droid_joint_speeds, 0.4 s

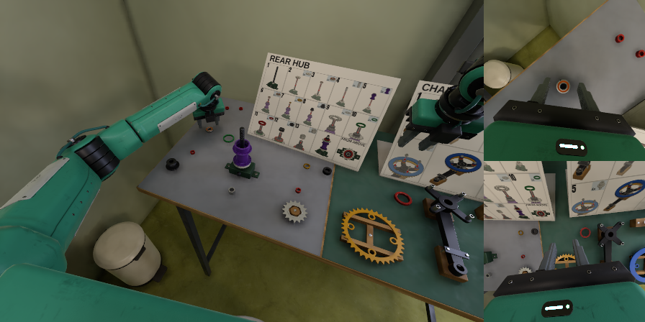R joints 79 57 -62 114 -106 100 58, 584 -303 218, 33 -4 -94, -10 -100 1, 33. L joints 66 31 -61 71 -135 87 63, 786 288 36, 33 19 -92, 50 -87 0, 56. Torso joints 683. Base. Camera 134 16 559, 67 14 -73, 20 -98 0

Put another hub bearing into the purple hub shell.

[0.00, 0.00, 0.00, 0.00, 0.00, 0.00, 0.00, 0.70, -0.01, 0.00, -0.01, 0.00, -0.01, -0.02, 0.01, 0.49, 0.000, 0.000, 0.000, 0.000]
